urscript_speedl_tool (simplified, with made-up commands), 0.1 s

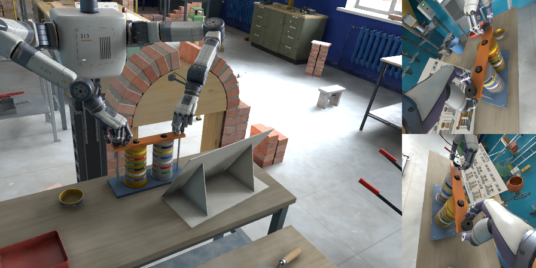R -243 639 1041, 0 100 0, 100 0 -4, 40, tips 15 19 124, 23 74 125, 7 75 125, -10 41 66, -21 39 59. L -20 639 1176, 0 100 0, 34 0 94, 41, tips 15 -19 124, 24 -75 125, 6 -74 125, -10 -40 66, -21 -39 59. Base. Camera 856, 5 49 87, 100 -10 0

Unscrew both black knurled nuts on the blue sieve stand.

right: speedl(in_tool([0.003, -0.002, -0.001, 0.01, -0.01, 0.93]), a=5)
right: rq_move(148)
right: set_thumb([0.000, 0.000, 0.000])
right: set_index([0.000, 0.000, 0.000])
right: set_middle([0.000, 0.000, 0.000])
right: set_ring([0.000, 0.000, 0.000])
right: set_little([0.000, 0.000, 0.000])
left: speedl(in_tool([0.000, 0.000, 0.000, 0.00, -0.02, 0.91]), a=5)
left: rq_move(146)
left: set_thumb([0.000, 0.000, 0.000])
left: set_index([0.000, 0.000, 0.000])
left: set_middle([0.000, 0.000, 0.000])
left: set_ring([0.000, 0.000, 0.000])
left: set_little([0.000, 0.000, 0.000])
set_base([0.000, 0.000, 0.00])
